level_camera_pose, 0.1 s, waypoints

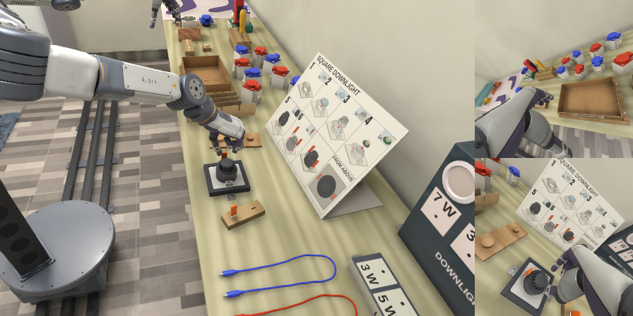R -3 551 648, 0 100 0, 96 0 28, 15, tips 15 26 124, 15 68 126, 7 44 74, -10 40 66, -22 39 59. L -241 412 1192, 0 100 0, -68 0 -73, 96, tips 15 12 123, 21 -106 124, 4 -106 125, -13 -107 122, -28 -104 102. Base. Camera 1468, 3 67 75, 100 -4 0
R499638412500600500596500528015t500500500i500500500m500500500r500500500l500500500 L440603548500600500432500427096t500500500i500500500m500500500r500500500l500500500 B500500500

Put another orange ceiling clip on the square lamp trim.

R500637404500600500595500533015m500500499
